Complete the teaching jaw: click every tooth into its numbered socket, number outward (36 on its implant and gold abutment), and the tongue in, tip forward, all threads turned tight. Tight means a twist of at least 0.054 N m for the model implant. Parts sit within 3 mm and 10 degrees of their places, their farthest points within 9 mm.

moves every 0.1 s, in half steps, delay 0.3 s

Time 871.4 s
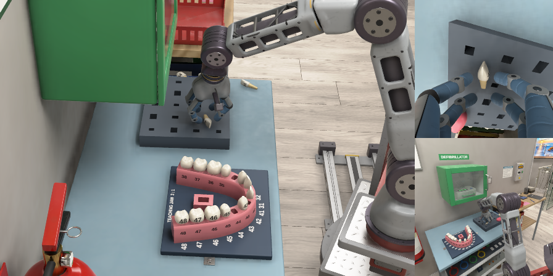C537 R507756623492595529404500473030t518477646i518523646m482519645r482481646e598662582

R452504517510424508500t500477498i500525498
R457516515513430510500
R469524511511448509500
R483530504507470505500r500498499
R493526501503488503500
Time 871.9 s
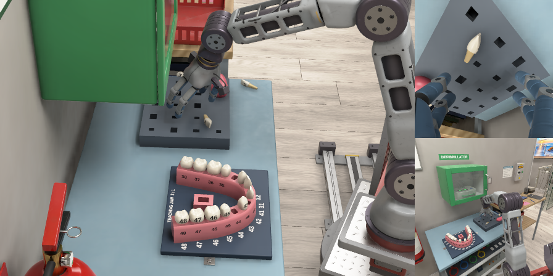C537 R495752627470593522436498423107t519438647i518561647m482561647r482439648e597663585

hold
R500502500
hold
hold
R500510500
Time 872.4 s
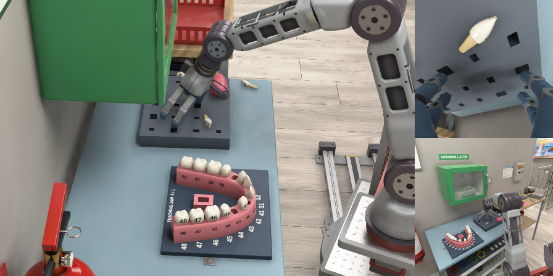C537 R491758628463591519453499412111t519436647i518563647m482563647r482436647e596663586

R500520500
R500524500
R500520500
R500514500
hold
R505502498
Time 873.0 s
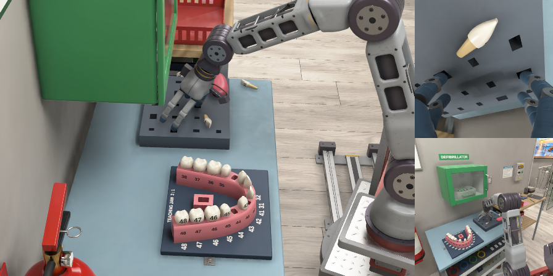C537 R491762628463591519453499412111t519436647i518563647m482563647r482436647e594664586

R510502496
R516502492
R522502490t501499499
R530502486t502498499
R536504482
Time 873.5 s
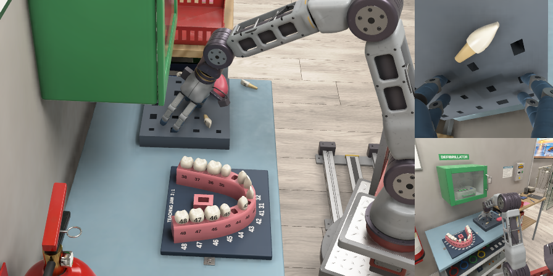C537 R492763628462590520453499412111t517437647i518564647m482563647r482436647e595664586

R538504481t503496499
R539504479t504496499
R539504479t504496499
R541504480t506496499
R541504480t507496499
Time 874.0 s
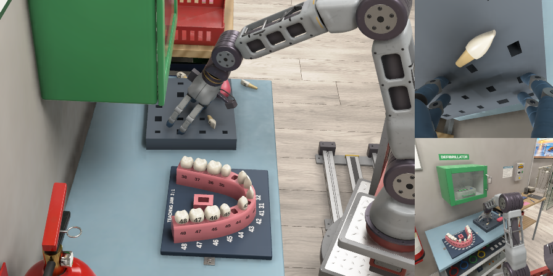C537 R497762625461590520454500411110t515438647i518564647m482563647r482436647e601661584

R539504479
R539504479
R541504480t507496498
R541504480
R538504481t507496498i500502500
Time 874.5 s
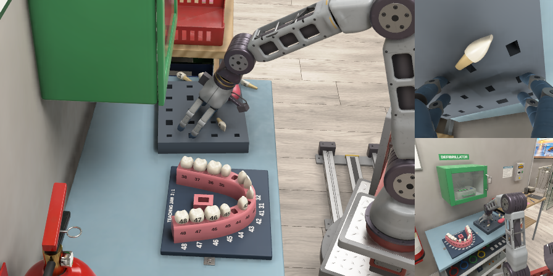C537 R504762621461590519456500410110t516436647i518563647m482563647r482436647e607659581

R527504487t507497499
Rt507497499
R510504498i500503499
R504504500
hold
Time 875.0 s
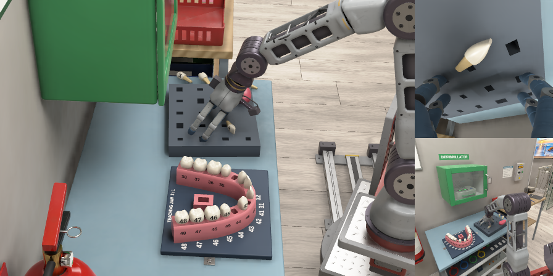C537 R509762618461590519456500410111t518436646i518563647m482563647r482436647e612658579

Ri500503499
hold
hold
Rt503497499i500504499
hold
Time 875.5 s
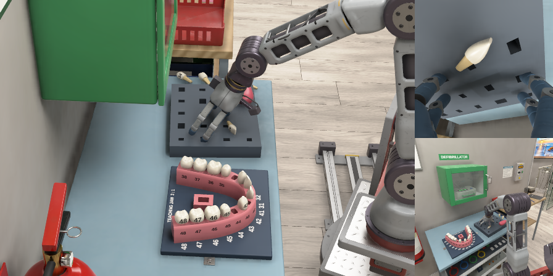C537 R510762618462590519456501410111t521436646i518563647m482563647r482436647e611658580

hold
Rt502497499
Rt501497500
hold
Ri500504499
R502500501t500496499i500506499m500502500r500499500
R502482501i500507499
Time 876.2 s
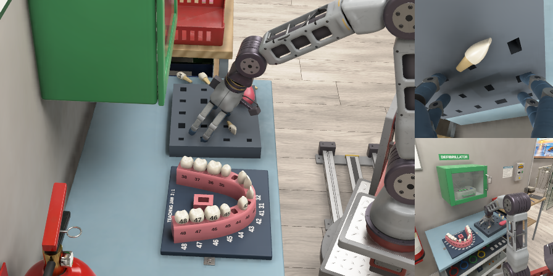C537 R510762618463591520455501411111t521436646i518563647m482563647r482436647e611658579

R502460501497506501500t499498500i500501500m500499500r500502500
R504456502490522502500t498501500i500494500m500494500r500506500
R507466503481540505500i500487501m500491500r500509500
R513474505474558506500i500488500m500489500r500511500
R515478506469570507500i500489500m500489500r500511500
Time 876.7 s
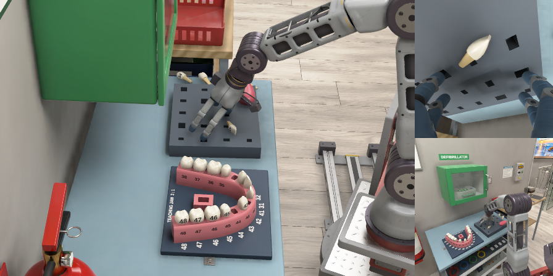C537 R510757618463591520451499413117t520433646i518566646m482564647r482437647e614658579

R517484505467576506500i500489500m500489500r500511500
R520488504467578506500i500489500m500489500r500511500
R521492502470580505500i500488500m500489500r500512500
R522496498471580503500i500488500m500488500r500512500
R521498496471580503500i500488500m500488500r500512500
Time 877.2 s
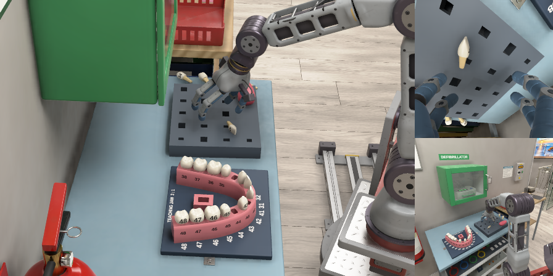C537 R514751619469594516412478458096t518436646i518548647m482548647r482452646e616657578

R521500496472582504500i500488500m500488500r500512500
R520502493473582502500i500488500m500488500r500512500
R519502491476582501500t500517501i500489498m500489498r500511498
R519502491477582499500t500541497i500467486m500467486r500533486
R518502488477582497500t500510500i500499500m500499500r500501500
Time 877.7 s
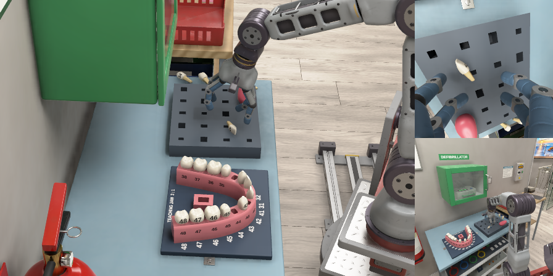C537 R520750619476597511410474536079t518435646i518531647m482531647r482470647e618657578

R516500487479582498500t500499499i500506503m500505503r500494503
R512500486481582499500t500492500
R512500486482584497500t500504500i500506502
R511500485483584495500t500509500
R509500484485584494500t500511500
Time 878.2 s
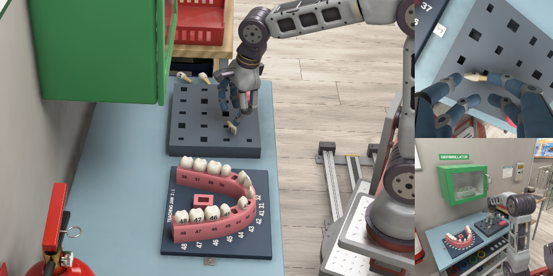C537 R525751615484599506462488592050t518454647i518520646m482520646r482480645e618657578

R507500483485584494500t500511500
R504498484488584493500t500511500
R504498486489584491500t500511500
R501498487489584491500t500515496i500478492m500478492r500522492
R498498488490584492500t500501500i500501500m500501500r500499500
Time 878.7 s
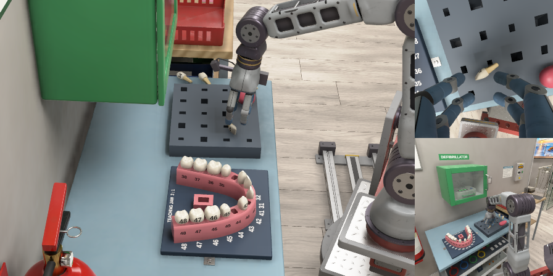C537 R528751611492600501538502593039t518468647i518523646m482523647r482477646e616657578

R498498490493580491500t500500501i500504501r500496501
R499500493496570490500t500497502
R498510495497546492500m500505501
R499520497497524497500
R500516500
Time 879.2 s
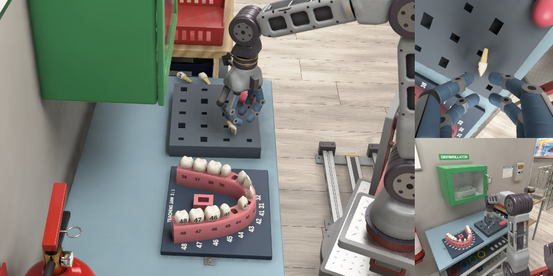C537 R528750608500600496591502541028t518477646i518520646m482520646r482480646e613658580

hold
R500502500
hold
R499498502
R491488505502492501500
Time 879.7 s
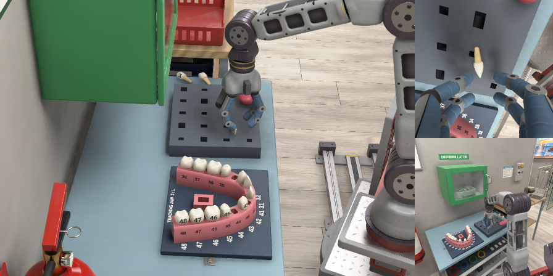C537 R528753607502600494597500526030t518477647i518523646m482523647r482477646e611659580

R485482509502486501500
R489496506500488500500
R494514504
hold
R500506500
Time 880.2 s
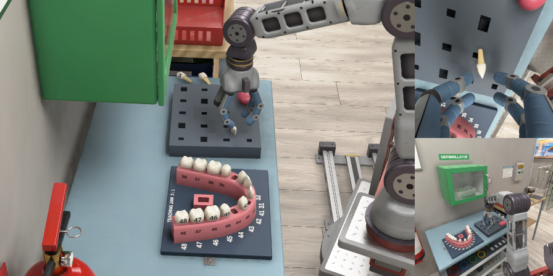C537 R526751609502600495595500532030t518477647i518523646m482523647r482477646e610659581

hold
hold
R500510500
R500522500
R500528500
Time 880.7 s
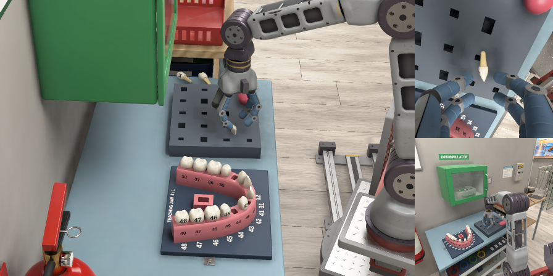C537 R526753609502600495594500533030t518477647i518523646m482523647r482477646e609659581

R500528500t500502500i500499500m500498500r500501500
R500526500t500505500i500495500m500495500r500505500
R500522500t500509500i500492500m500492500r500508500
R500516500t500505500i500490500m500495500r500510500
Rt500505500i500495500m500495500r500505500
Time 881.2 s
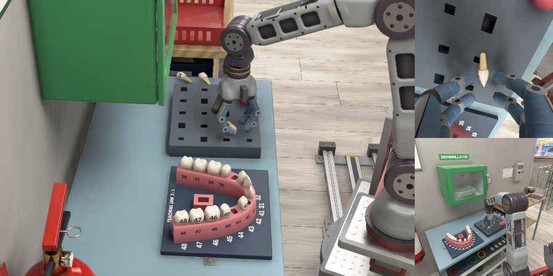C537 R526759609502600495595500533028t518478647i518522646m482522647r482478646e606660582

Rt500501500i500499500m500498500
Rt500503499i500496499m500496499r500502499
hold
Rt500504499i500494499m500496499r500503499
Ri500494498
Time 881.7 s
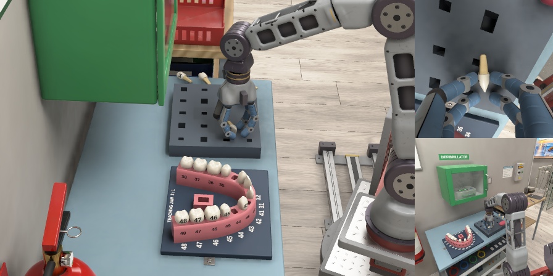C537 R526761609502600495595500533016t518485647i518516647m482515647r482486646e606660582

hold
R498498499
R499486502502494501500
R498476506506482500500
R496480514514456502500
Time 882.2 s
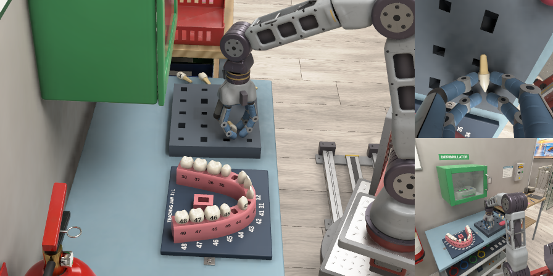C537 R526761609502600495595500533014t518486647i518516647m482511645r482489645e606660582

R496492520523432501500
R494496526527418498500
R490496528531416493500
R487494531532416490500
R487494531532416485500
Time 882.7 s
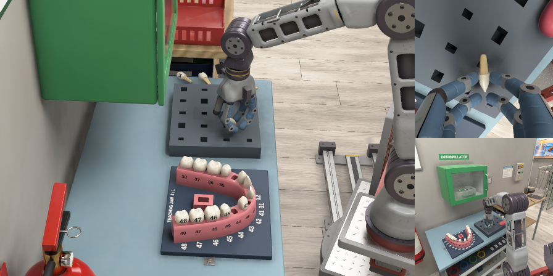C537 R525758612500600508576494565014t518485647i518516646m482511645r482489645e608659580

R484492532533416479500
R482490532534418475500
R481490531535420469500
R481490531536422465500
R477490529536426461500
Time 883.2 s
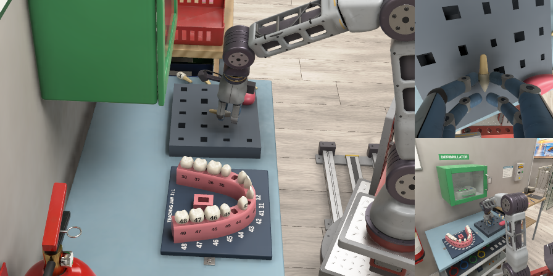C537 R521756622496593536506465593014t518485647i518516646m482511645r482489645e608659578

R476486527535428458500
R474486526536430454500
R472488525538434451500
R471490523537438446500
R469488522539440443500
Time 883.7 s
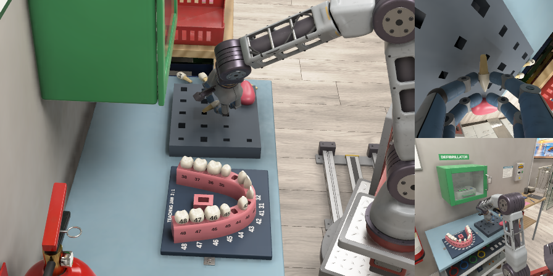C537 R515752631492580560433451556014t518485647i518516646m482511645r482489645e603660578

R471490518536446444500
R475496513532456448500
R484508508524472464500
R490518504512486481500
R497514501
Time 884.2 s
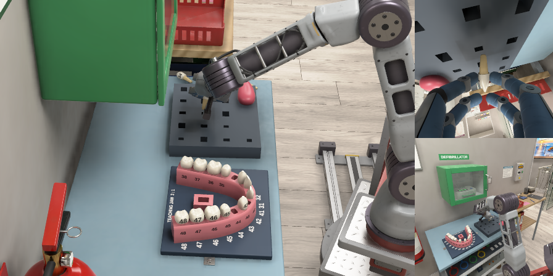C537 R507749637489560579401487496014t518485647i518516646m482511645r482489645e594663577

hold
R500502500500500500500
hold
R500500500502500501500
R503502499507500503500
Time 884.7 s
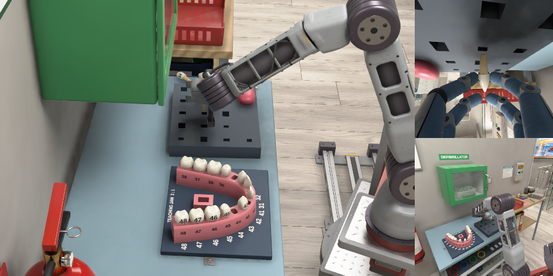C537 R505751638488555583401500486014t518485647i518516646m482511645r482489645e591664577

R501504498512498503500
R500512496508498501500
R501520492
R502518490
R502508490
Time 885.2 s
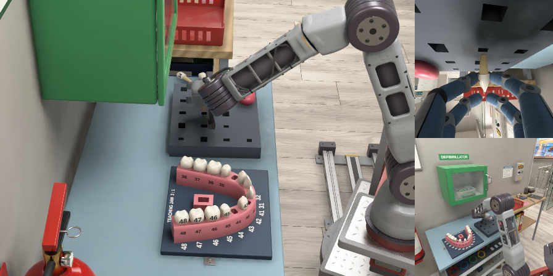C537 R505752638487550586401500485014t518485647i518516646m482511645r482489645e590665576

R501504487
R502502484
R502506484
R502510490t500503499i500496499
R500516496t500501500i500499500
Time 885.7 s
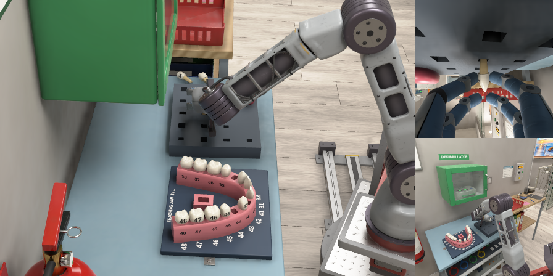C537 R506755635487550586401500485014t518485647i518516646m482511645r482489645e589665575

R500518500t500499500i500501500
R500512500504500502500m500501500r500499500
Rt500499500i500501500m500502500r500498500
R500500500503500499500t500499500i500501500
R500500500t500497500i500503500m500504500r500496500
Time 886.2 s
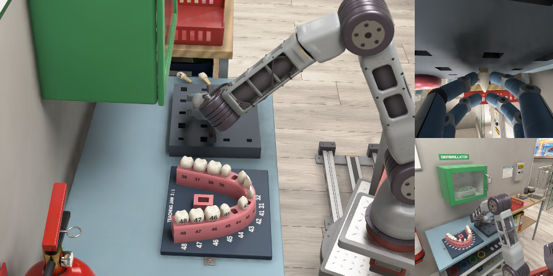C537 R506758633487549586401500485016t518484647i518517647m482511645r482489645e586666575

Rt500494500i500507500m500509501r500492501
Rt500494500i500506500m500509501r500491501
Ri500503500m500507501
R500498500497502501500
R499498502493506501500m500502500r500498500
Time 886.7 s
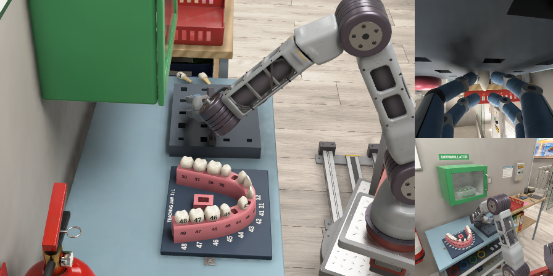C537 R506758633487548587401500485025t518480647i518521647m482517646r482483646e586667575

R498496504487512499500
R498496506484516498500
R498494506481518499500
R500496504485516500500
R501498503490510498500
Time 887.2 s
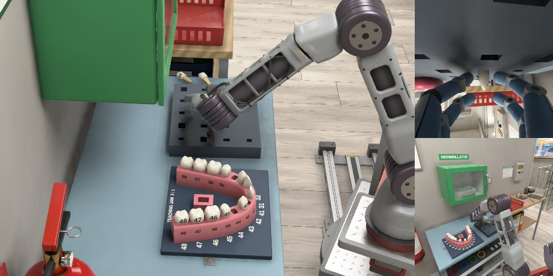C537 R506758633492553584400499491030t518477647i518523647m482522646r482478646e586667576

hold
R500500500498502499500
R500500500
hold
hold
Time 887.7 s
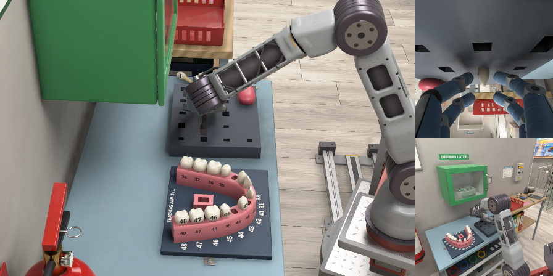C537 R506757634501561579400500501030t518477647i518523647m482522646r482478646e585667577

R500502500t500503499i500499500m500499500
R500504500t500506499i500495500m500496500r500504500
Ri500492500m500492500r500507500
Rt500505500i500495500m500490500r500510500
Rt500504500i500495500m500495500r500504500
Rt500504500i500495500m500496500r500505500
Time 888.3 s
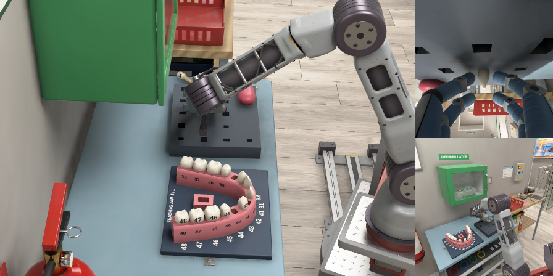C537 R506758634501562579400500502021t518482646i518519647m482519647r482481646e584667577

Rt500501499i500497499m500498499r500502499
Rt500504498i500493497m500493497r500507497
R500496500i500493497
R500476500
R500454500t500504499m500497500
